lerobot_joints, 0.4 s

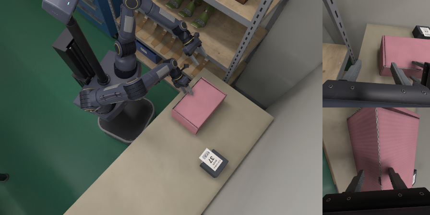R joints -31 67 30 81 89 -73 21, 526 141 115, 65 -17 -74, 72 -19 67, 58. L joints -30 12 -58 114 74 29 74, 522 321 235, 78 -22 -59, -27 -96 1, 70. Torso joints 541. Base. Camera 665 -431 1329, -19 31 -93, 90 44 -3
{"right_j1.pos": -30.9, "right_j2.pos": 66.9, "right_j3.pos": 29.8, "right_j4.pos": 80.6, "right_j5.pos": 88.6, "right_j6.pos": -73.0, "right_j7.pos": 21.3, "right_grip.pos": 53, "left_j1.pos": -30.0, "left_j2.pos": 12.0, "left_j3.pos": -58.3, "left_j4.pos": 113.9, "left_j5.pos": 74.3, "left_j6.pos": 29.5, "left_j7.pos": 73.5, "left_grip.pos": 64, "t1.pos": 541.2, "forward.pos": 0.0, "left.pos": 0.0, "turn_left.pos": 0.0}

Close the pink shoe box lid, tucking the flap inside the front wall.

{"right_j1.pos": -31.0, "right_j2.pos": 65.2, "right_j3.pos": 30.4, "right_j4.pos": 81.6, "right_j5.pos": 89.6, "right_j6.pos": -73.8, "right_j7.pos": 20.9, "right_grip.pos": 29, "left_j1.pos": -30.1, "left_j2.pos": 12.0, "left_j3.pos": -58.3, "left_j4.pos": 113.9, "left_j5.pos": 74.3, "left_j6.pos": 29.4, "left_j7.pos": 73.5, "left_grip.pos": 64, "t1.pos": 541.2, "forward.pos": -0.1, "left.pos": 0.1, "turn_left.pos": 0.0}
